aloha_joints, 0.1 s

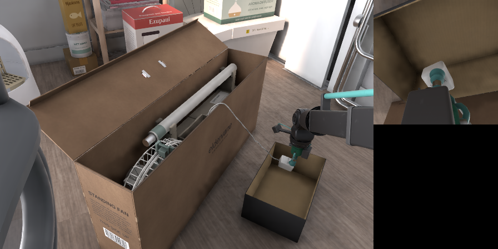R joints -17 58 200 200 0 -58 124, 762 215 121, 0 0 -100, -96 29 0, 0. Torso joints 285. Camera -74 332 839, 77 26 -59, 32 -95 0
[-0.293, 1.007, 0.200, 0.200, 0.001, -1.004, 2.162, 0.00, 0.285]

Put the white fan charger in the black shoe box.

[-0.291, 0.966, 0.211, 0.211, -0.001, -0.962, 2.160, 0.00, 0.285]
